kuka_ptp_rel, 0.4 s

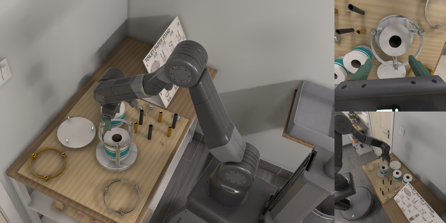R joints -11 43 83 0 54 -6, 585 38 970, 1 0 -100, -30 95 0, 87. Torso joints 515. Base. Camera 39 702 2066, 27 -58 -76, -83 -54 11

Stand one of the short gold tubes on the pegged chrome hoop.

PTP_REL {A1 6.48, A2 -2.03, A3 2.43, A4 -0.08, A5 -0.70, A6 -21.93}
GRIP(56.9)
